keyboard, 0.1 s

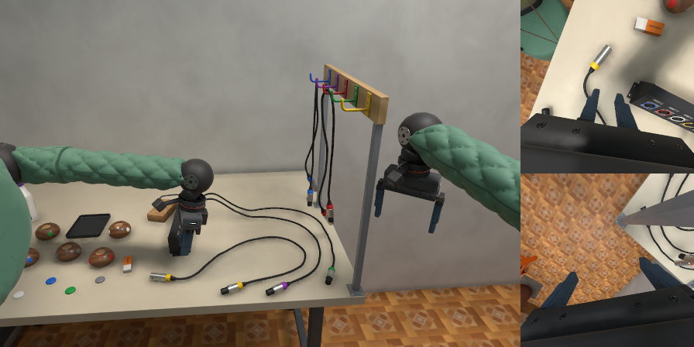R 330 442 680, 0 100 0, -82 0 57, 110. L -212 571 755, -23 97 -8, -29 1 96, 28. Camera 644, -1 43 90, 100 1 0

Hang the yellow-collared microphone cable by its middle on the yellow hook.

L> d22 w12 e1 l1
